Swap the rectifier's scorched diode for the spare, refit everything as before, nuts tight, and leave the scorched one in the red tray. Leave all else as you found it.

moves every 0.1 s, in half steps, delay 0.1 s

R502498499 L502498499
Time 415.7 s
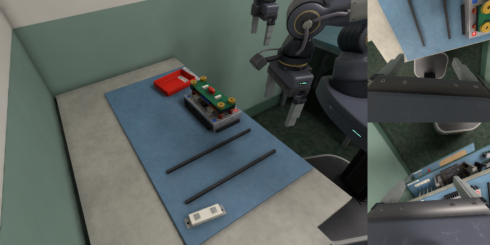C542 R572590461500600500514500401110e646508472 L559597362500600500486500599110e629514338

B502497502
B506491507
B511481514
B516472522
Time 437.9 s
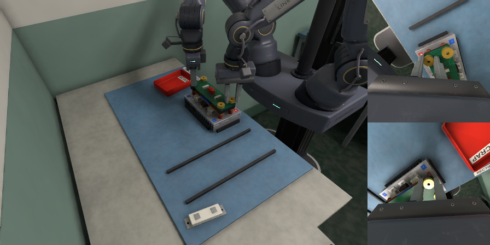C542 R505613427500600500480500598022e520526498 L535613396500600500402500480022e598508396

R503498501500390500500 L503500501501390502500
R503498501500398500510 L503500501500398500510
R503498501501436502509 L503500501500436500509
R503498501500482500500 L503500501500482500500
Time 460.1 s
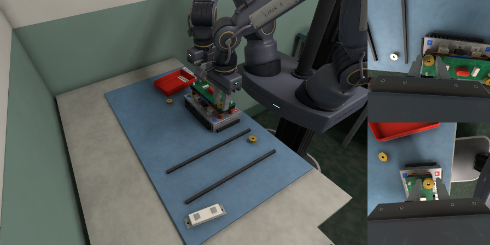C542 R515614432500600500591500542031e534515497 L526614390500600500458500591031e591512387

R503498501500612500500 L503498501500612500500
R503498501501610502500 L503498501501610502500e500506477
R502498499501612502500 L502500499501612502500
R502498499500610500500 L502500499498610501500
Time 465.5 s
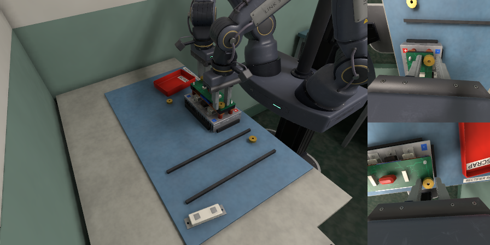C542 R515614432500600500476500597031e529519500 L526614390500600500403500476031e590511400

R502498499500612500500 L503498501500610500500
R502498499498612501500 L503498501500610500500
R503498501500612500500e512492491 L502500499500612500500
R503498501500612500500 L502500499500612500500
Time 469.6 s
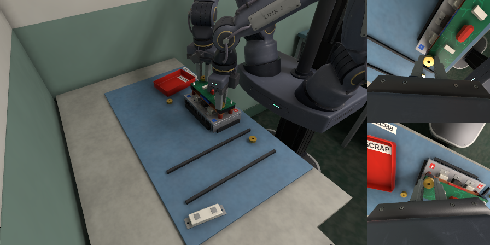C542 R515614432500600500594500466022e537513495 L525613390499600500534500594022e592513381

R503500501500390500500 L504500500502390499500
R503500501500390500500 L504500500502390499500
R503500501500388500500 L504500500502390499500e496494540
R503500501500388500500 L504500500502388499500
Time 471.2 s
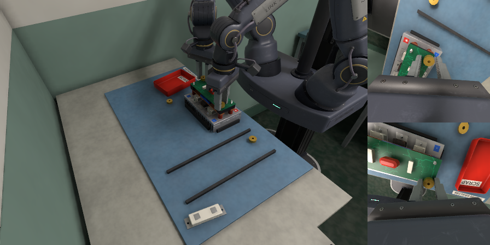C542 R515614433500600500425500567031e525522503 L526613390500600500433500425032e590512409

R501498497500608500500 L502498499500608500500
R502496499501612502500 L502498499500612500500
R502498499500610500500 L502498499500612500500
R502498499500612500500 L502498499500612500500
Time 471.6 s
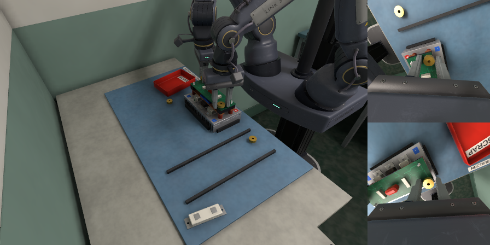C542 R515614432500600500508500600031e530518499 L526613390500600500400500509031e591511397

R502498499500610500500e510490492 L502498499500608500500
R503498501500612500500 L503500501500612500500
R503500501501612502500 L503500501500612500500
R502500499501610502500 L502498499500608500500
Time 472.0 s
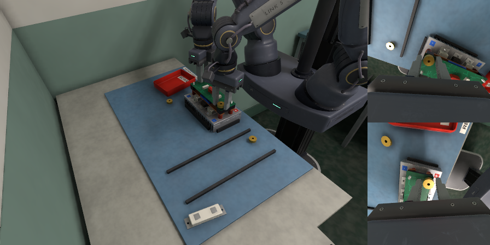C542 R515614432500600500580500560031e533515497 L526613390500600500440500580031e592512389

R502498499500610500500 L502498499500610500500
R503498501500610500500 L503500501500610500500
R503498501500610500500 L503500501500610500500
R502498499500612500500 L502498499500610500500
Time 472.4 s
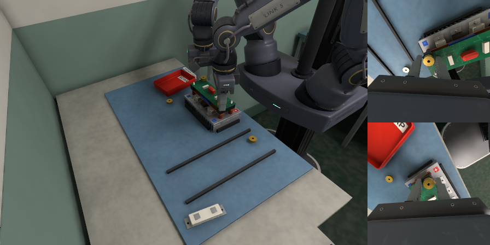C542 R515614432500600500598500480031e537513495 L526613390500600500520500598031e592513381

R502498499500610500500 L502498499500610500500
R502498499500612500500 L501498502500612500500
R503500501501610502500 L503500501500610500500
R503500501501610502500 L502500499500612500500
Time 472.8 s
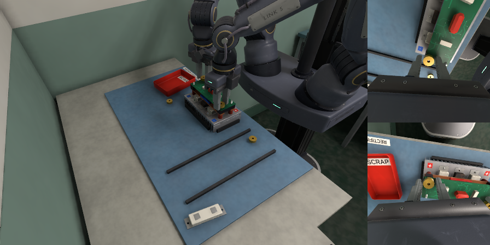C542 R515614432500600500551500414031e540511492 L526613390500600500586500551031e592515375

R502498499498612501500 L502500499500612500500
R500498500498610501500 L503498501501608502500e500510478
R503500501500610500500 L503498501501610502500
R503498501500610500500e506498493 L502498499498610501500
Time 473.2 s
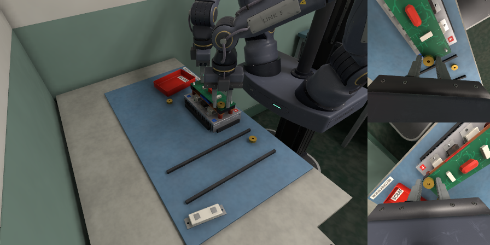C542 R515614432500600500468500405031e543510490 L526613390500600500595500468031e592518369

R502498499500610500500 L502500499498610501500
R501498502500612500500 L501500502500612500500
R503500501500610500500 L503500501500610500500
R502500499500600500469 L503498501500598500469
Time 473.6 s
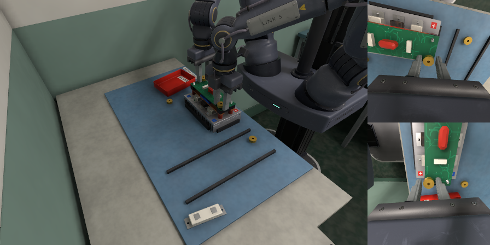C542 R515613432500600500408500461031e545509488 L526613390500600500539500408031e591521363

R502498499501562502500 L503498501500562500500
R501498502501522502500 L500500500500524500500
R501500502500504500500
hold
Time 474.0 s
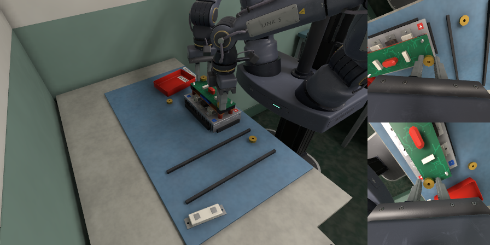C542 R515613432500600500401500488023e546509487 L526613390500600500512500401022e591523361

hold
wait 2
R503498501500454500500 L502498499500454500500
R503498501500406500500 L502498499500406500500
R503498501500388500500 L502498499500388500500
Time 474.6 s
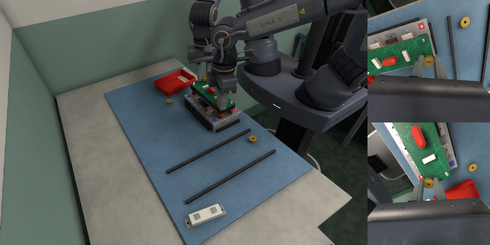C542 R515613432500600500406500465022e545509488 L526613390500600500535500406022e591521363

R503500501500388500500 L502498499500388500500
R503500501500390500500 L502498499500388500500
R503498501500392500500 L502498499500390500500
R503498501500388500500 L502498499500386500500
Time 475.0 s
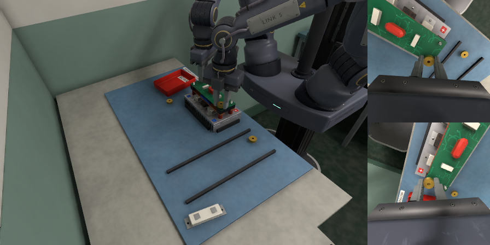C542 R515613432499600500464500407022e542510491 L526613390500600500593500464022e592518369

R503498501502388499500 L502498499500388500500
R503500501502386499500 L502498499500388500500
R503500501500388500500e481510512 L502498499500388500500
R503500501502390499500 L502498499500388500500
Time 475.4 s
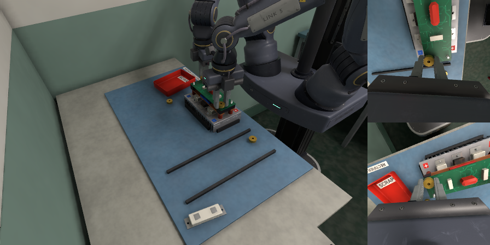C542 R515613432500600500546500411022e539511493 L526613390500600500589500546022e592515375

R503500501502388499500 L504498499500388500500
R503500501500388500500 L504498499500388500500
R503500501500390500500 L504498500500390500500
R503500501502390499500 L504498500500392500500
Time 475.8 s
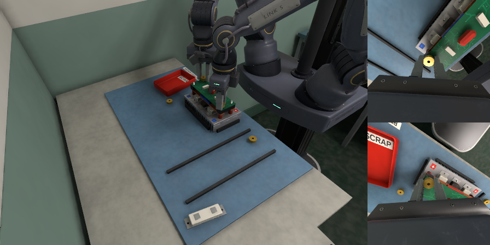C542 R515613432500600500597500476022e537513495 L525613390500600500523500597022e592513382

R503500501500390500500 L504498500500390500500e497492537
R503500501500388500500 L504498500500388500500
R503500501502390499500 L503498501500390500500
R503500501500390500500 L503498501500390500500
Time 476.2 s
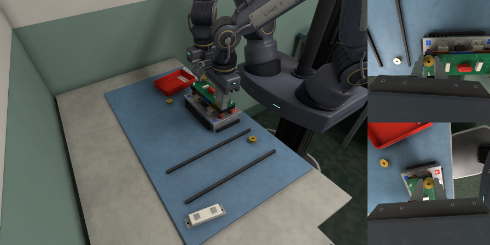C542 R515613432500600500583500556022e534515497 L526613390500600500444500583022e591512390

R503500501500388500500 L503498501500388500500
R503500501500388500500e476518511 L503498501500388500500
R503500501500388500500 L503498501501388502500
R503500501500388500500 L503498501501388502500
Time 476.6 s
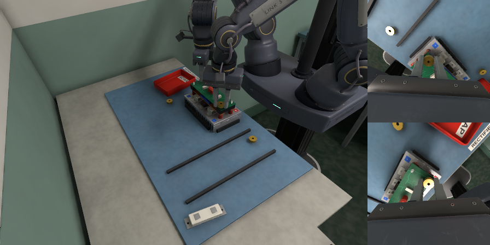C542 R515613432500600500512500599022e529518500 L526613390500600500401500512022e591511398

R503500501500390500500 L503498501500392500500
R503500501500388500500 L503498501500390500500
R503500501500394500510 L503498501500394500510
R503500501500434500509 L503498501500434500509
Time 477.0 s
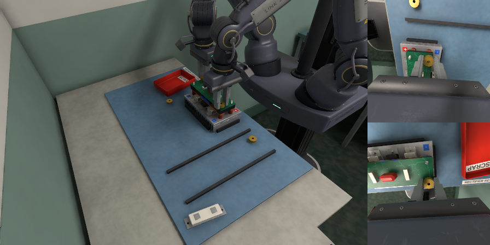C542 R515613432500600500435500576022e526522503 L526613390500600500425500434022e590512407

R503500501500484500500 L503498501500484500500
R503500501500546500500 L503498501500546500500
R502498499500594500500 L503498501500594500500
R501498497500612500500 L501500497500612500500
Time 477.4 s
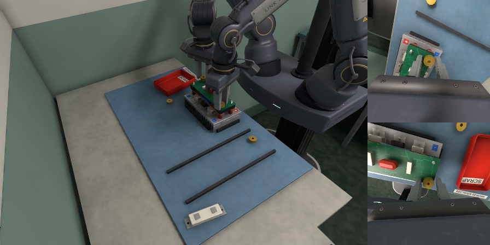C542 R515613433500600500432500573031e526521502 L526613391500600500427500432031e590512406

R501498497501616502500 L501500497501616502500
R502498499501616502500e515488490 L502498499501616502500
R503498501500616500500 L503498501500616500500
R503498501500616500500 L503500501500616500500
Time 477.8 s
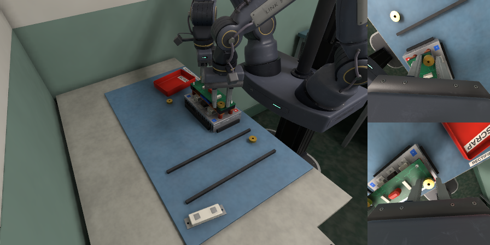C542 R515613432500600500521500598031e531517499 L526613390500600500402500522031e591511394

R502498499500614500500 L502498499500614500500
R502498499500616500500 L502498499500614500500
R502498499500614500500 L502498499500614500500
R502498499501614502500 L502500499498616501500e501504474
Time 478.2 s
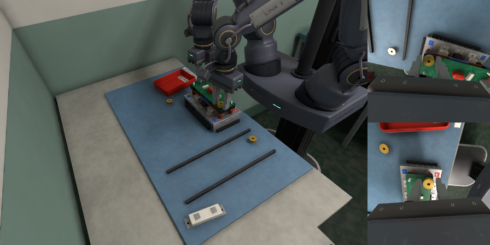C542 R515613432500600500589500546031e535514496 L526613390500600500454500589031e592512386

R503500501501614502500 L503500501498614501500
R503500501500614500500 L503498501500614500500
R503498501500614500500 L502498499500612500500
R500498500500616500500 L502500499500614500500
